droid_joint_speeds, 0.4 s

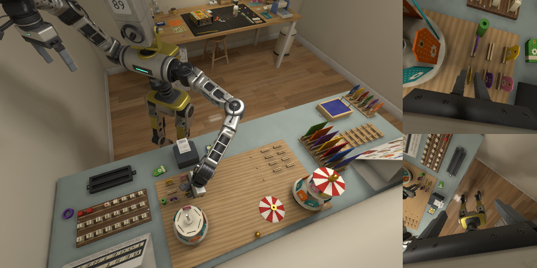R joints 154 1 -130 46 -23 115 -143, 398 -67 565, 0 0 -100, 0 -100 0, 110. L joints 71 75 -90 80 -73 53 -48, 477 433 54, 30 -30 -91, -70 -71 0, 20. Torso joints 468. Base. Camera 682 620 921, -51 -27 -82, -44 90 -2

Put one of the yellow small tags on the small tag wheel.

[0.00, 0.00, 0.00, 0.00, 0.00, 0.00, 0.00, 0.00, 0.00, 0.00, 0.00, 0.00, 0.00, 0.00, 0.00, 1.00, 0.000, 0.000, 0.000, 0.000]
